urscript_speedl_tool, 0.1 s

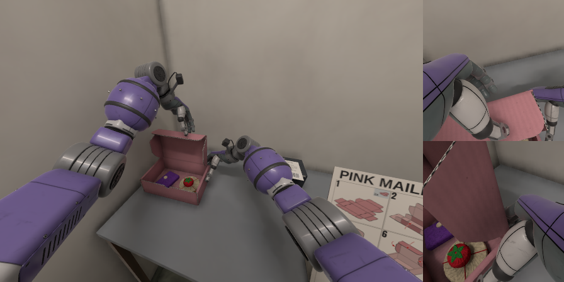R -32 428 449, -63 70 -34, -27 21 94, 96, tips 15 -12 123, 21 106 124, 4 107 125, -13 107 122. L -89 253 491, 29 90 -32, -18 -28 -94, 50, tips 15 -14 125, 21 -80 126, 4 -79 126, -12 -80 122. Base. Head 9 31. Camera 494, 0 52 85, 100 0 0

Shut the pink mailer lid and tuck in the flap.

speedl(in_tool([0.000, 0.000, 0.000, 0.00, 0.00, 0.00]), a=5) # right
rq_move(0) # right
set_thumb([0.000, 0.000, 0.000]) # right
set_index([0.000, 0.000, 0.000]) # right
set_middle([0.000, 0.000, 0.000]) # right
set_ring([0.000, 0.000, 0.000]) # right
speedl(in_tool([-0.017, 0.004, 0.044, 0.01, 0.02, -0.04]), a=5) # left
rq_move(150) # left
set_thumb([0.000, 0.000, 0.000]) # left
set_index([0.000, 0.022, 0.000]) # left
set_middle([0.000, 0.000, 0.000]) # left
set_ring([0.000, 0.000, 0.000]) # left
set_base([0.000, 0.000, 0.00])
set_head([0.00, 0.00])
